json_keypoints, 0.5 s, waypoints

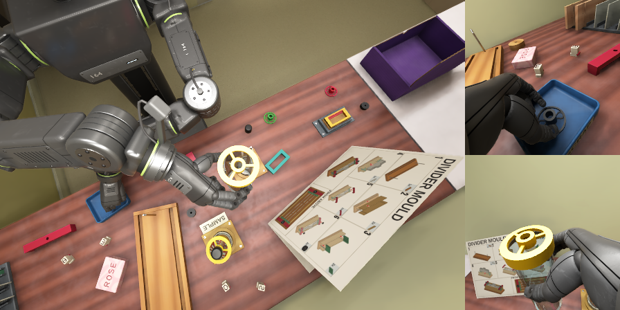R 626 176 343, 3 80 -59, 100 -4 0, 47, tips 12 9 104, 20 69 105, 5 69 105, -8 36 47, -18 35 43. L 470 -203 23, -8 -44 -89, -98 20 -1, 20, tips 13 -17 104, 13 -62 105, 5 -37 62, -8 -33 54, -18 -32 49. Base. Camera 687 144 696, -26 11 -96, 43 90 -2
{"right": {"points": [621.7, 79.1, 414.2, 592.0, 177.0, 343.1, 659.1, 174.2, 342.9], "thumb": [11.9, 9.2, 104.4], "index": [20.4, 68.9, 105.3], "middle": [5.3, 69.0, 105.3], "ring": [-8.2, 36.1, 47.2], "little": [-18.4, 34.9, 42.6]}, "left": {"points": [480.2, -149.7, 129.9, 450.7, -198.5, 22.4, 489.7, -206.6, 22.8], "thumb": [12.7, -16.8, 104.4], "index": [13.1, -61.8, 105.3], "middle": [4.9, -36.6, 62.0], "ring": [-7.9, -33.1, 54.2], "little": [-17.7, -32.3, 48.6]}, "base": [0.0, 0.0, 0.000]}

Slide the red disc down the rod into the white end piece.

{"right": {"points": [621.0, 79.2, 413.8, 599.2, 177.3, 343.1, 651.6, 175.0, 343.3], "thumb": [15.4, 40.2, 96.4], "index": [19.0, 52.6, 103.2], "middle": [5.7, 53.8, 102.1], "ring": [-8.3, 35.4, 47.1], "little": [-17.8, 34.0, 43.3]}, "left": {"points": [478.7, -83.9, 181.2, 448.3, -133.9, 74.5, 487.8, -142.0, 74.7], "thumb": [12.8, -16.8, 104.4], "index": [13.0, -61.6, 105.2], "middle": [4.9, -36.7, 62.2], "ring": [-7.9, -34.1, 55.4], "little": [-17.8, -32.6, 49.8]}, "base": [-0.1, 0.3, 0.000]}
